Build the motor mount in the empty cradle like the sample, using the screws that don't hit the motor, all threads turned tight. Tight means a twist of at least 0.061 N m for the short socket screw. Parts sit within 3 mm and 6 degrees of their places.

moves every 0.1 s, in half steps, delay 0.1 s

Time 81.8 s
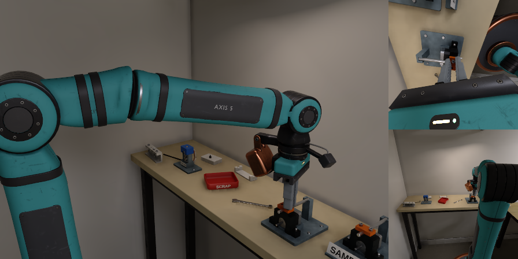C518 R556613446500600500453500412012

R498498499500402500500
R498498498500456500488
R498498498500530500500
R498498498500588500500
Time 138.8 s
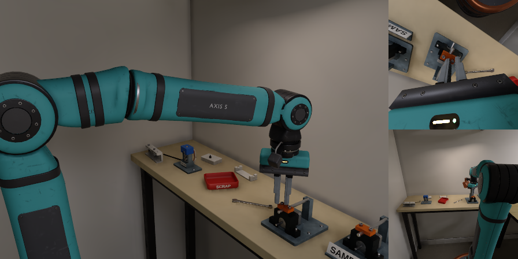C518 R553613451500600500401500514011

R498498498500356500500
R498498498500356500500
R499498497500382500500
R498498499500426500500
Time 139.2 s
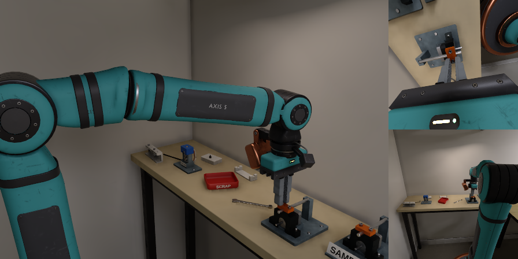C518 R553613450501600500429500430011

R499498499500490500489
R499498498500554500500
R499498498501598502500
R499498499501620501500
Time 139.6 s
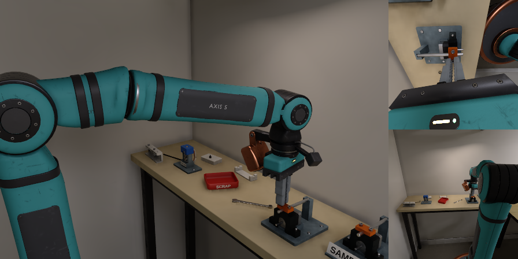C518 R553613451500600500420500440006

R497498498500626500500
R496498498500628500500
R496498499500628500500
R496498500500628500500
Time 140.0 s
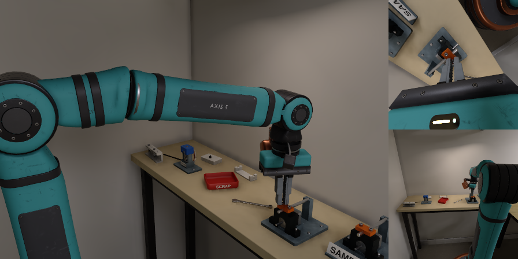C518 R553613450500600500400500509006

R498498498500628500500
R498498499500628500500
R497498499500628500500
R496498498500628500500
